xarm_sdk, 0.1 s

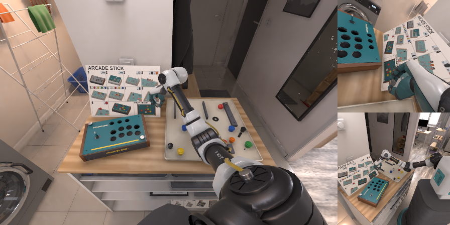R 571 -376 112, -1 0 -100, 90 43 -1, 14, tips 15 33 124, 23 62 125, 7 62 125, -10 43 56, -22 42 51. Base. Head -38 42. Camera 71 -57 611, 57 -45 -69, -61 -79 1
arm.set_servo_cartesian([570.6, -375.6, 111.8, -179.6, 0.0, 115.6])
arm.set_gripper_position(126)
arm.move_thumb(14.9, 33.1, 123.6)
arm.move_index(23.3, 62.2, 124.9)
arm.move_middle(6.7, 62.4, 124.8)
arm.move_ring(-10.2, 42.8, 56.1)
arm.move_little(-21.6, 41.5, 51.2)
base.move(0.0, 0.0, 0.0)
head.move(-37.9, 42.0)

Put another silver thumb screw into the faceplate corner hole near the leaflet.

arm.set_servo_cartesian([582.8, -339.6, 109.8, -179.6, -0.1, 125.6])
arm.set_gripper_position(0)
arm.move_thumb(15.9, 41.1, 121.6)
arm.move_index(23.3, 61.1, 124.9)
arm.move_middle(6.6, 56.2, 122.1)
arm.move_ring(-10.6, 42.3, 56.5)
arm.move_little(-21.2, 41.5, 51.2)
